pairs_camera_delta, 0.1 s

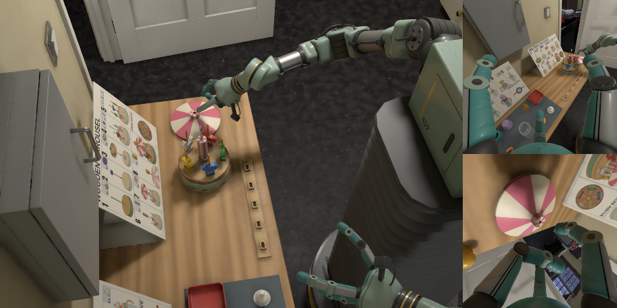R -79 -162 1698, -65 31 69, -73 -50 -47, 53, tips 0 29 102, 32 18 147, -32 19 147. L 180 216 1006, -77 -33 54, 48 -86 17, 142, tips 0 82 147, 71 -41 147, -71 -41 147. Base. Camera 1406, -2 -57 -82

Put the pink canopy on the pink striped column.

R: position x=-3 y=+4 z=+6 grip=-1 thumb thumb_x=+0 thumb_y=+0 thumb_z=+0 index index_x=+0 index_y=+0 index_z=+1 middle middle_x=+0 middle_y=+0 middle_z=+0 | L: position x=+0 y=+0 z=+0 | base forward=+0 left=+0 turn_left=+0.0
